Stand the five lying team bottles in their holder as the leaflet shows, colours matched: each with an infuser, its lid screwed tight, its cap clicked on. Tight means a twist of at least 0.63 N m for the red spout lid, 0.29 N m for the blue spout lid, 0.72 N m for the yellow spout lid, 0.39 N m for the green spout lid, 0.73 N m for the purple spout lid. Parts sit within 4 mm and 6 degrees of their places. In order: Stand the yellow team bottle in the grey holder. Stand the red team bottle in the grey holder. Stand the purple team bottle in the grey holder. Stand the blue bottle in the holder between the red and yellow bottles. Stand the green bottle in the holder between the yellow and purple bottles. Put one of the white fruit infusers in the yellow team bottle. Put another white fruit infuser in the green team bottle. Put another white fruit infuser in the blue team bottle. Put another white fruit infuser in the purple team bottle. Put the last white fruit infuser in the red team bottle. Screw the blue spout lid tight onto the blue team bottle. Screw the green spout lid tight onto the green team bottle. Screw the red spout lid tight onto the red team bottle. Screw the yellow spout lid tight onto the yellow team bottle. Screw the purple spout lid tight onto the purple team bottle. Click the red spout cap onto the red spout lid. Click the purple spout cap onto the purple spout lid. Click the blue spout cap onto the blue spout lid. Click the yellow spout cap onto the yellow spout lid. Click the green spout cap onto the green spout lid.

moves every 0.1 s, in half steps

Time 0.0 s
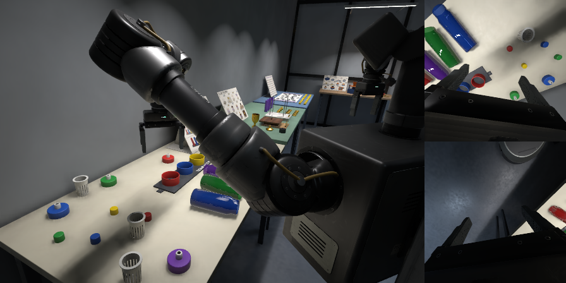C520 R659553487500600500406500465110e694483434 L464577430500600500406500465110e460500368

hold
R500496500 L500496500
R500488500e500488500 L500488500e500488500
R500474500e501474502 L500474500e500474500
R500462500e501460502 L500462500e500460500
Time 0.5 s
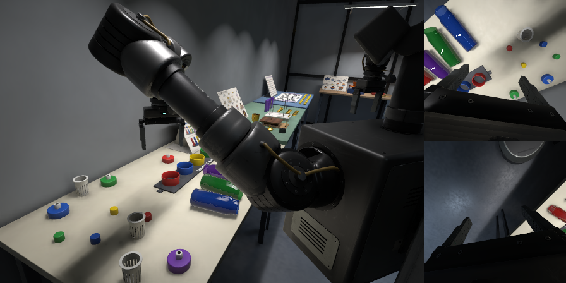C520 R659549487500600500406500465110e694480434 L464573430500600500406500465110e461498368

R502452499e499454498 L502450499e500454500
R502442499e494448495 L500440500e504448499
R500446500e495450496 L500446500e504452499
R499450498e497454500 L500452500e502454499
R500458500e501458502 L500460500e497458500
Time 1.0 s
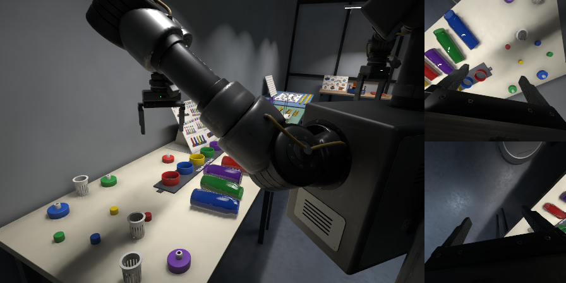C520 R659536487500600500406500465110e693468433 L464560430500600500406500465110e461486368

R500458500e501456502 L500458500e500456500
R500458500e500456500 L500456500e500456500
R500454500e500456500 L502454499e500454500
R500454500e500456500 L502454499e500456500
R500456500e500456500 L500458500e500456500
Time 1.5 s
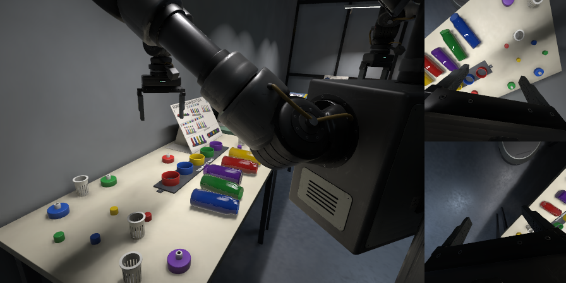C520 R659525487500600500406500465110e693457433 L464549430500600500406500465110e461475368

R500456500e500456500 L500456500e500456500
R500456500e500456500 L500456500e500456500
R500458500e500456500 L500456500e500458500
R500458500e501456502 L499458498e500458500
R499462498e504458502 L500462500e497458500
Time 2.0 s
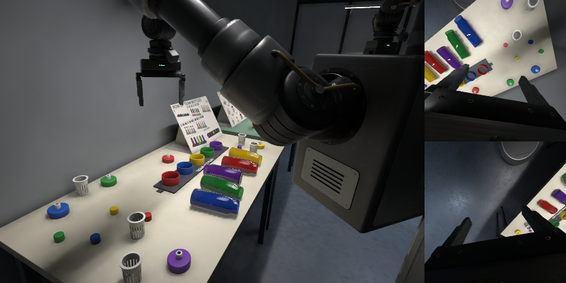C520 R659515487500600500406500465110e693446433 L464538430500600500406500465110e461464368

R499472498e508464504 L500472500e496464501
R500484500e505478504 L500484500
hold
hold
hold
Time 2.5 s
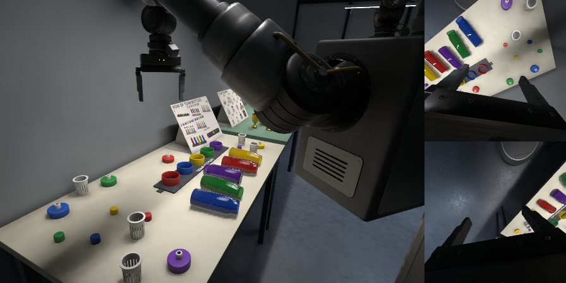C520 R659512487500600500406500465110e694441434 L464536430500600500406500465110e460459368

hold
hold
R502498499
R504500499501498502500
R510504500500496503500
R516510501501494504500
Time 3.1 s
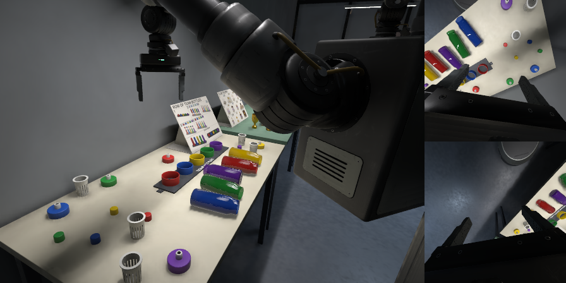C520 R660512487499600500407499463110e696442433 L464536430500600500406500465110e460459368

R520514500503492508500
R526518501503490510500
R530522501504486512500e547522486
R530530501505484514500e553528484
R528536497506482515500e562538483
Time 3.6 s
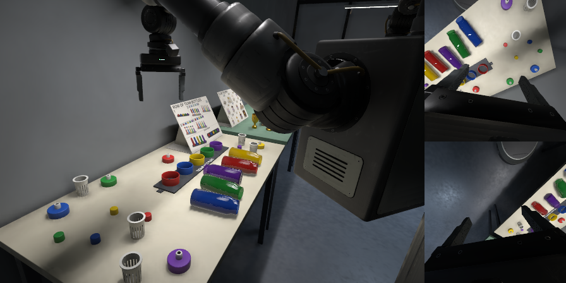C520 R667518488489599503412491453110e706447431 L464536430500600500406500465110e460459368

R526542496507478520500e570550484
R524548495508474521500e573558482
R516556496510472525500e574568484
R505562494513470528500e573578485
R497568492514470530500e574590486
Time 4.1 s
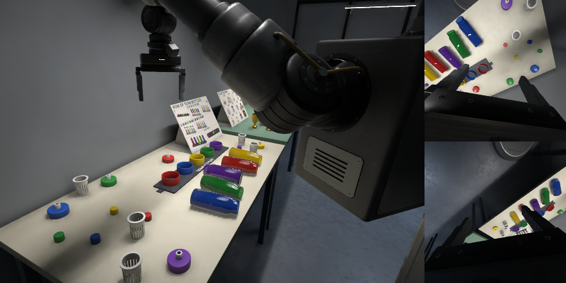C520 R671532486467594506429480432110e724463427 L464536430500600500406500465110e460459368

R493574490515470528500e569600487
R493582493516474526500e565612491
R494594495516478523500e555622495
R492610496516480518500
R480622492515480514500e531640509
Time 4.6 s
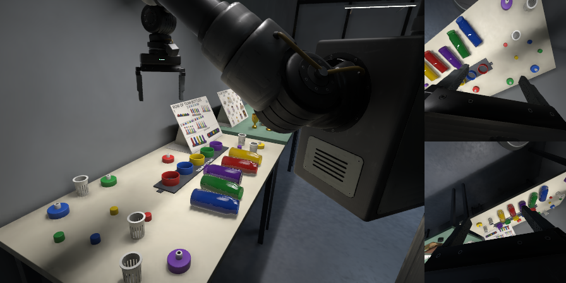C520 R669556485448585509450478416110e739491425 L464536430500600500406500465110e460459368

R457626489515476511500e517644520
R431624486514470510500e497644534
R406618479516462508500e477638546
R383610473519456506500e459632556
R364596465523452505500e439620569
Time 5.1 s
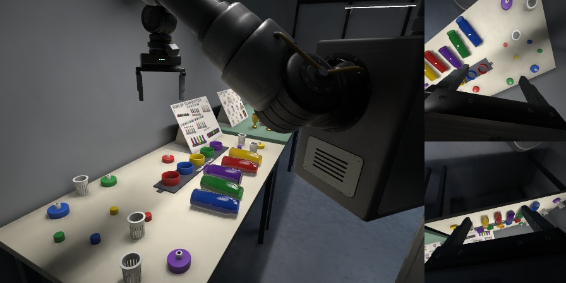C520 R647586480439579503480489403110e737527434 L464536430500600500406500465110e460459368

R349580458528446505500e420610577
R341566449531440502500e405596583
R342550444536436502500e390576586
R344536437542432500500e376556589
R353526433545428497500e369534589
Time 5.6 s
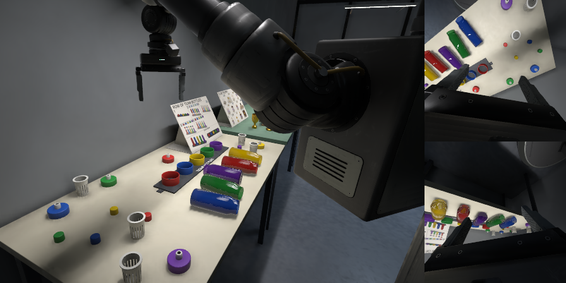C520 R608600467439579493534519408110e712549456 L464536430500600500406500465110e460459368

R365516432548426498500e363516583
R379510431551428495500e358498577
R393506434555426495500e355484569
R411502438557428494500e358470560
R427502446557430494500e362458547
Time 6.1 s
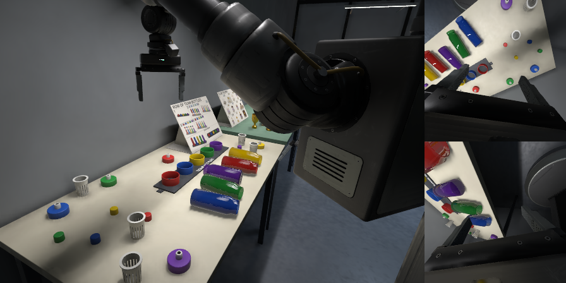C520 R580602451448585495580547463110e677548474 L464536430500600500406500465110e460459368

R439500453557430494500e368446538
R452500463559432492500e372440528
R463498472557436491500e377436517
R473498480555442490500e388438509
R479496488553446492500e398436502
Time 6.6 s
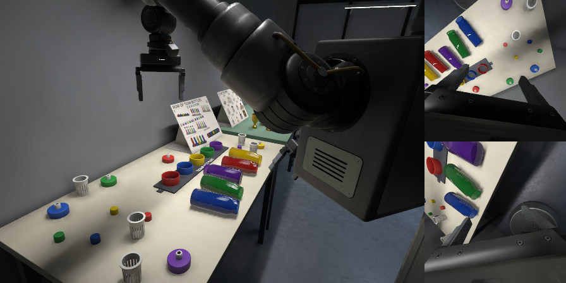C520 R570602443453588511584541534110e646534481 L464536430500600500406500465110e460459368

R484496494549448492500e412436494
R488494501546454492500e420442491
R492494506543458491500e427448488
R494494509537464490500e436452487
R495492511533470491500e445456485
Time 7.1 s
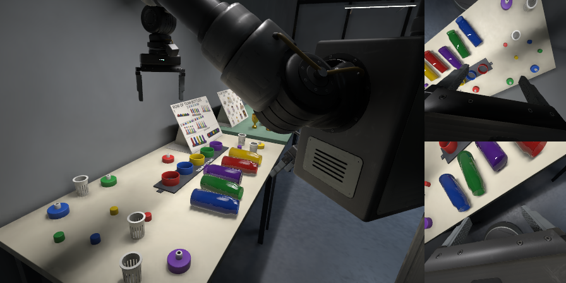C520 R567601444453585525566514574110e626520479 L464536430500600500406500465110e460459368

R497492510528474495500e458464486
R499494508522480496500e467472489
R500498507515486497500
R499494506510492497500
hold
